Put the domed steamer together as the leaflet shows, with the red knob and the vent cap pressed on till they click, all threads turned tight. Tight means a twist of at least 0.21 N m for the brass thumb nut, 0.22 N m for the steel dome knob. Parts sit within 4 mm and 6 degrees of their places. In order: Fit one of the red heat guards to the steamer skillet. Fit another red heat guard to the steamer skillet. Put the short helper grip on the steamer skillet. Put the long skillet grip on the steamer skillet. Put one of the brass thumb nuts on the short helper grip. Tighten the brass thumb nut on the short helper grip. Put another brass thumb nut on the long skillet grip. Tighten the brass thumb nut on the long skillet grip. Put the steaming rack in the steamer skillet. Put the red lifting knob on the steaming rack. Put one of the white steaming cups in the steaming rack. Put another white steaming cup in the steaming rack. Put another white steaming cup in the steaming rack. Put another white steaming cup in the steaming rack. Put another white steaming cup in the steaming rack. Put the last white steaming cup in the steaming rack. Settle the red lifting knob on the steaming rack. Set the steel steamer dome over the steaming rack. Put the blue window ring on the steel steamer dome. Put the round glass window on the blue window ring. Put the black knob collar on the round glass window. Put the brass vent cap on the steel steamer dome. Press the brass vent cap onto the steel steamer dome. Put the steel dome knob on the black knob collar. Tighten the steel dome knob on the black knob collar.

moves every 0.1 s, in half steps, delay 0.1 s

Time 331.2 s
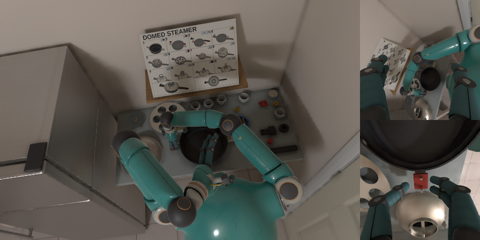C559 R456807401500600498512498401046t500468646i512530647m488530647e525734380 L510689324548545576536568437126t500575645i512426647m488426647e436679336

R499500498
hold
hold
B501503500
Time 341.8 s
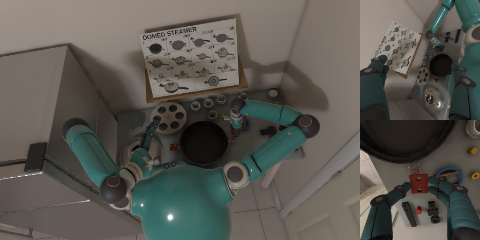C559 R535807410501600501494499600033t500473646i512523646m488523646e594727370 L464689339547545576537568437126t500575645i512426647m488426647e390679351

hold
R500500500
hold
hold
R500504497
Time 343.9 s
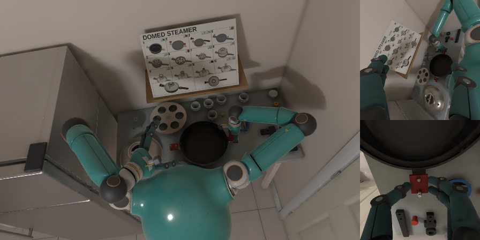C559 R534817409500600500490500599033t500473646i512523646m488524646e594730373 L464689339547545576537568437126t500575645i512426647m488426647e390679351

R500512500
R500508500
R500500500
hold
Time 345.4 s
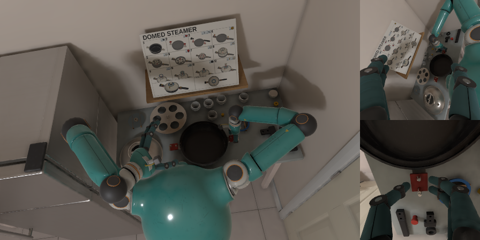C559 R535814409500600500490500599040t500470646i512527647m488527647e594730372 L464689339547545576537568437126t500575645i512426647m488426647e390679351

R498494501i500504500
Ri500503500m500503500
hold
R507500502t500502500i500499500m500499500
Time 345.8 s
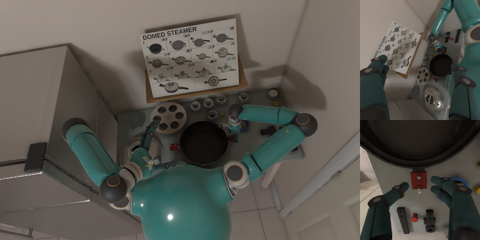C559 R534813409500600500490500599045t500468646i512531647m488531647e594729372 L464689339547545576537568437126t500575645i512426647m488426647e390679351

R539504510
R573510518
R596514523
R602514528501498502500
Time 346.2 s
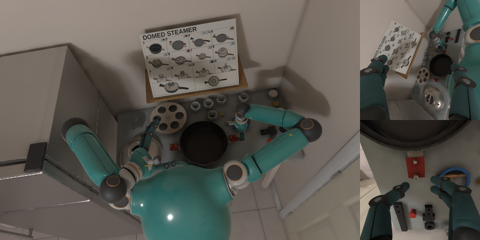C559 R551815413500600500490500599042t500470646i512529647m488529647e599731363 L464689339547545576537568437126t500575645i512426647m488426647e390679351

R602514528
R602514528502500499500
R602516528
R601518527502500499500
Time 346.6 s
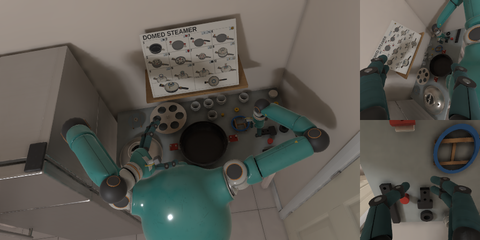C559 R574819419500600501489499599042t500470646i512529647m488529647e602733355 L464689339547545576537568437126t500575645i512426647m488426647e390679351

R577530520
R550538514
R523528507
hold
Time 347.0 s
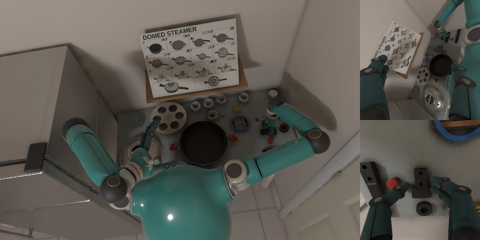C559 R583825421500600501489499599042t500470646i512529647m488529647e602734356 L464689339547545576537568437126t500575645i512426647m488426647e390679351

hold
hold
hold
hold
R498512501501498502500
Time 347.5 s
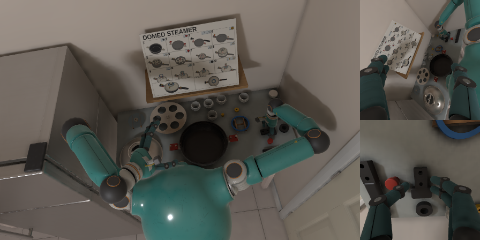C559 R583825421500600501489499599042t500470646i512529647m488529647e602734356 L464689339547545576537568437126t500575645i512426647m488426647e390679351

R497526503
R498530501
R500524500
R500512500
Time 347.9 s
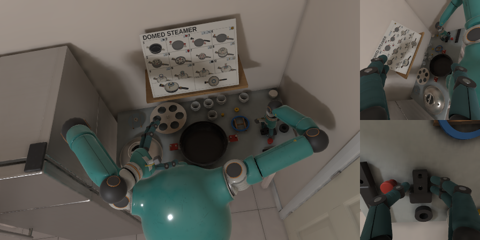C559 R583830422499600501488498599042t500470646i512529647m488529647e602736358 L464689339547545576537568437126t500575645i512426647m488426647e390679351

R500504500
hold
hold
Rt500505500i500495500m500495500
Rt500506500
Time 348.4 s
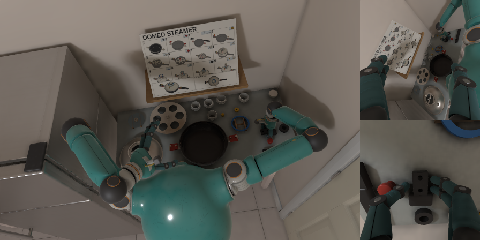C559 R583830422499600501488499599042t500470646i512529647m488529647e602736359 L464689339547545576537568437126t500575645i512426647m488426647e390679351

Ri500495500m500495500
Rt500506500i500495500m500495500
Rt500506500i500495500m500495500
Rt500506500i500495500m500495500
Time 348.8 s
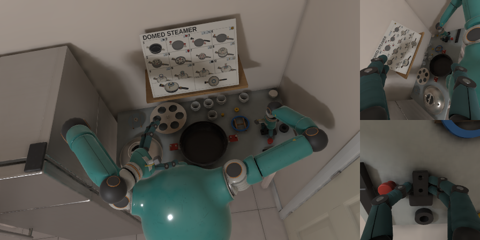C559 R582830422499600501488499599031t500475646i512523647m488523647e602736359 L464689339547545576537568437126t500575645i512426647m488426647e390679351

R501502502502500499500t500507500i500494500m500495500
Rt500503499i500499500m500499500
Rt500511495i500493497m500493497
Rt500520492i500486495m500486495
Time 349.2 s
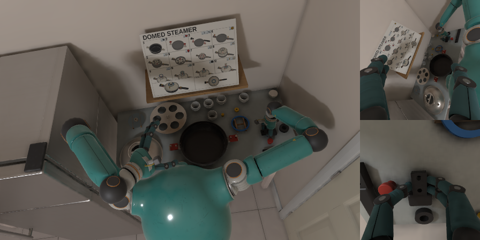C559 R583830422500600501488499599027t500477647i512521647m488521647e602736359 L464689339547545576537568437126t500575645i512426647m488426647e390679351

Rt500525489i500481493m500481493
Ri500482493m500482493
hold
Ri500482493m500482493
hold
R500496500
R500470500500502500500
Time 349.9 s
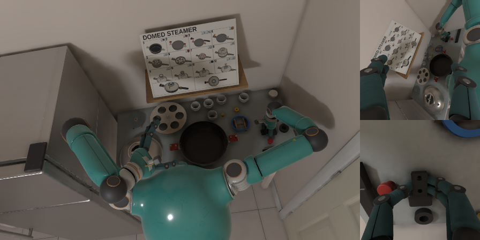C559 R583830422500600502488498599024t500479645i512520646m488520646e602736358 L464689339547545576537568437126t500575645i512426647m488426647e390679351

R498438501500510500500
R498408501500534500500
R492394499500558500500
R462406494500568500500
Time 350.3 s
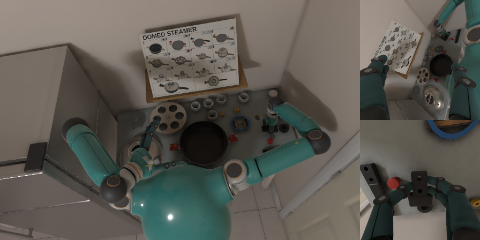C559 R583815422500600502507498600024t500479645i512520646m488520646e603733352 L464689339547545576537568437126t500575645i512426647m488426647e390679351

R430432487497570500500
R404464482497570500500
R390490481499570498500e483488537
R386502479499572498500
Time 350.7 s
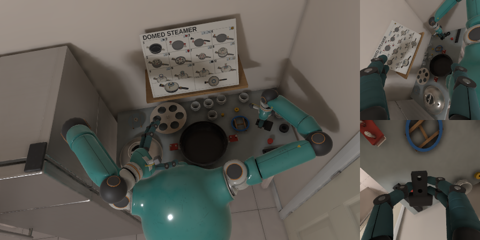C559 R566803419501600501556498583024t500479645i512520646m488520646e601731356 L464689339547545576537568437126t500575645i512426647m488426647e390679351

R384504480500574500500
R383508479500574500500
R383506479500572500500
R386504479500570500500e446482577
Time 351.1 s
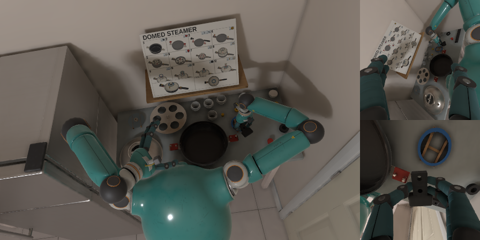C559 R541804414502600501590498543024t500479645i512520646m488520646e594728370 L464689339547545576537568437126t500575645i512426647m488426647e391679351

R386504479500572500500e437476578
R386506479500574500500e427478579
R383506479498574501500e418478576
R386506479498572501500
